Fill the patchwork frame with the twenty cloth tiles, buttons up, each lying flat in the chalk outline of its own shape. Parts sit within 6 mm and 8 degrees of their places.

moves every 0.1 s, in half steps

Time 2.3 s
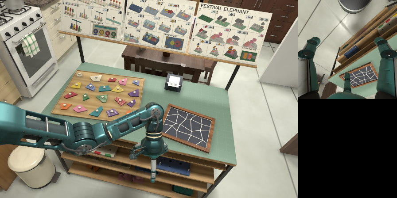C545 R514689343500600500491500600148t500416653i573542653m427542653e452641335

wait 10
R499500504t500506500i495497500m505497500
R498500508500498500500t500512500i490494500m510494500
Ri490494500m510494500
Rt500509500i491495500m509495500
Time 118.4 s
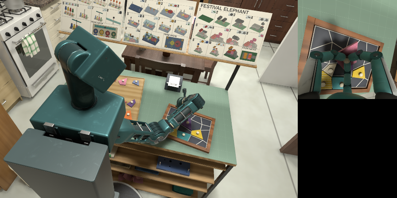C545 R575721435528592528578496437011t500486636i510506635m487508636e520696379

R520520367485572544500i484492487m520491484
R519528371478568542500t500510493i488494491m516493488
R520530390477566538500t500509494i489495492m515494489
R525528412480564530500i489495492m515494489
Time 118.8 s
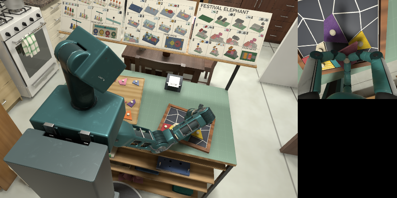C545 R578725411511599509544504410011t500486636i510506635m487508636e524697369

R532524444488558518500t500510493i487494490m517493487
R536518470494548507500i488494491m516494488
R526516488498530501500i488494491m516494488
R509516496t500511492i486493489m518493486
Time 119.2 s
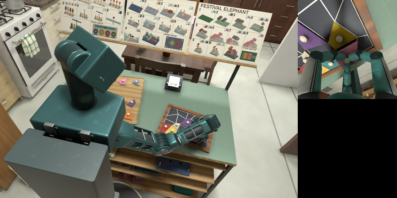C545 R584731400500600500505500400011t500486635i510506635m487508636e526696366

R500512500t500510493i487494490m517493487
R500506502500500498500t500509494i489495492m516494489
Ri489495492m516495489
Ri489495492m516495489
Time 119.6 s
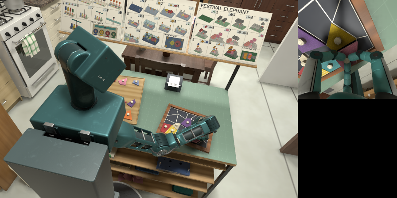C545 R584732400500600500504500400011t500486635i510506635m487508636e525697366

Ri489495492m516495489
Ri489495492m516495489
Ri489495492m516495489
Ri489495492m516495489
Ri489495492m516495489
Ri489495492m516495488
Ri489495492m516495488
R500506498i489495492m516495488
R501514496i489495492m516495488
R499518496i489495492m516495488
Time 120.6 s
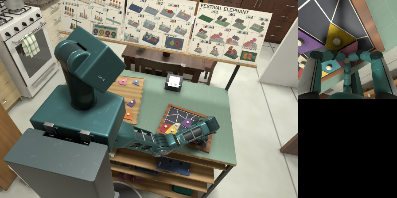C545 R585734400500600500504500400011t500486635i510506635m487508636e525697366

R499518498i489495492m516495488
R500516500i489495492m516495488
R500514500t500507496i491496494m512496492
Rt500502499i497499499m505498498
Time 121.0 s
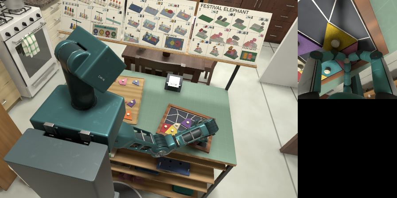C545 R584737400500600500504500400011t500486636i510506636m487508636e524698365

Rt500499500i501500500m500500501
Rt500499500m499501500
R500502500t500498499i502501499
Rt500498499i502501499m498501499
Rt500497500i503502500m497502500
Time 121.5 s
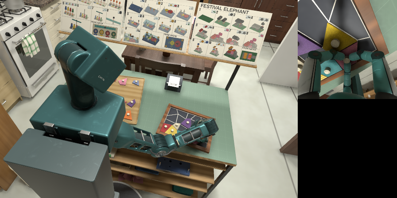C545 R585737400500600500504500400015t500483636i512507636m485508636e524698365

Rt500497500
Rm497502500
Rt500498500
R500498500t500499500
R500486500t500501500
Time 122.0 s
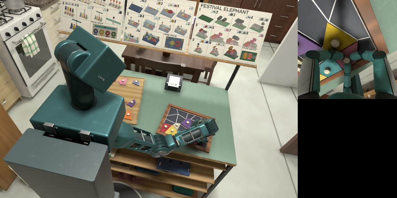C545 R584737400500600500504500400022t500480635i514508636m482511635e524698365

R498472501t500498501i505503501m498501501
R485460511500498500500m499501501
R467456525500492500500t500497501
R442458546500484500500
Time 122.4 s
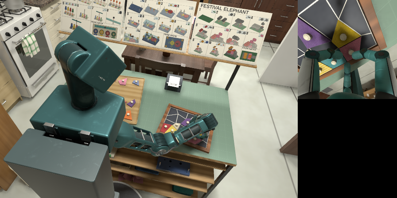C545 R580729403501600500508500400028t500478636i519511637m481511636e524698367

R419466565500478500500
R402478581502476500500
R394488592502474500500
R391494595504474499500
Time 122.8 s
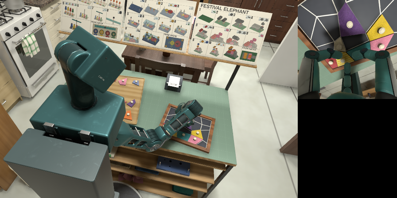C545 R560725420501600501525501403028t500477636i519511637m481511636e516702375

R391498593504474499500
R388500590502474500500
R386500588501472502500
R383500583500472502500
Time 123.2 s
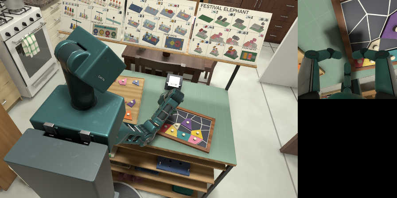C545 R540724436502600503541502409028t500477636i519511637m481511636e505705384

R380500580500470502500
R377502575498470501500
R375504573498468501500
R375506573498468501500
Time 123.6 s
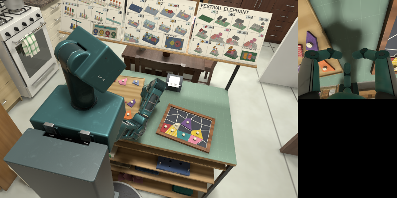C545 R514725452501600501560501420028t500477636i519511637m481511636e494706393

R380510572498470501500
R396518565498474501500
R417524554500480500500
R446526536502486500500
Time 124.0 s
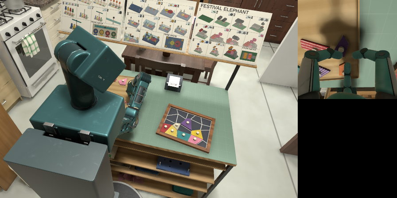C545 R491729467501600499574499433028t500477636i519511637m481511636e485703401

R470522522502492500500
R487514509
hold
hold
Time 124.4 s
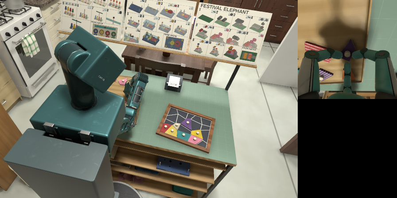C545 R488732468501600500576499435028t500477636i519511637m481511636e482704402

hold
hold
R502516500
R501532502501500502500
R502534500
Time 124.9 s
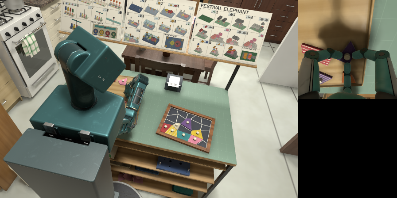C545 R489736469499600500576501435028t500477636i519511637m481511636e482704400

R502522500t500504500i497498500m502499500
R500510500t500506500i495497500m504498500
hold
Rt500504500i496498500m504498500
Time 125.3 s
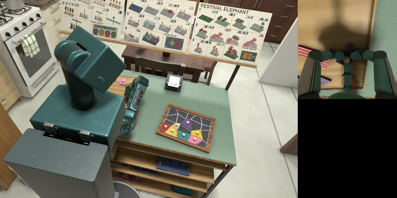C545 R489737469499600501576501435020t500482636i516509636m483510636e482705399

Rt500504500i496498500m504498500
Ri496498500m504498500
Rt500499500i496498500m500500501
Ri498499500m499500500
Rt500505496i493496495m507496495
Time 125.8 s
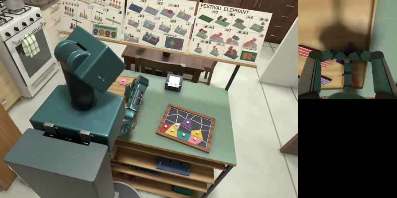C545 R489737469499600501576501435015t500483637i512507637m485509637e482705400

Rt500512493i487492489m514492489
R500498500t500513492i485491487m517490487
R500478500t500509494i488493490m513492490
R504458499500502500500m513493491
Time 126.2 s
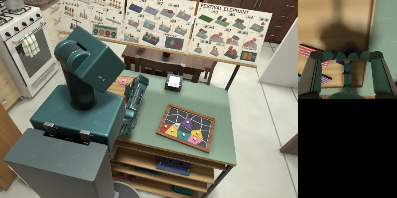C545 R489736469499600500576501435011t500486635i510506635m487508635e482705400

R526446486500516500500
R555446468498532500500
R587460447498552500500
R611478434500566500500t500510493i487492489m515492489
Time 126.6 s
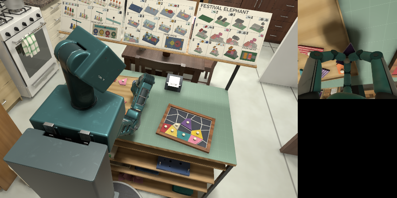C545 R499726463500600500561500420011t500486635i510506635m486508635e487704399

R621494424500572500500t500511492i485492487m517491487
R624498423498574500500t500513491i483491485m518490485
R622500422498574500500
R619502424499574498500
